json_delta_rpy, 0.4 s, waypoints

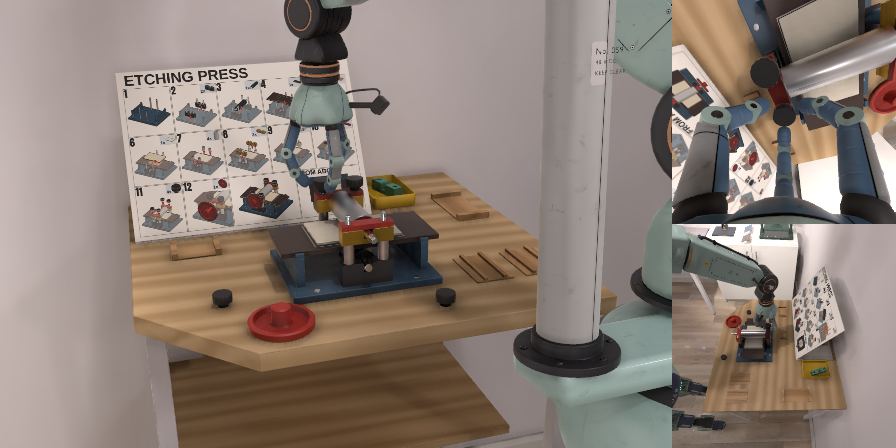R 501 262 130, 0 0 -100, -61 80 0, 38, tips 0 -27 146, 23 14 146, -23 14 146. Base. Camera -558 561 482, 89 -27 -36, -30 -95 -2

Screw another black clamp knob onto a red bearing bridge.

{"arm": {"position": {"x": 0.0, "y": 0.0, "z": -2.0}, "rotation": {"roll": 0.0, "pitch": 0.1, "yaw": 55.7}, "grip": 0.20, "thumb": {"thumb_x": 0.0, "thumb_y": 5.0, "thumb_z": 0.0}, "index": {"index_x": -3.0, "index_y": -3.0, "index_z": 0.0}, "middle": {"middle_x": 4.0, "middle_y": -2.0, "middle_z": 0.0}}, "base": {"forward": 0.2, "left": 0.1, "turn_left": 0.0}}
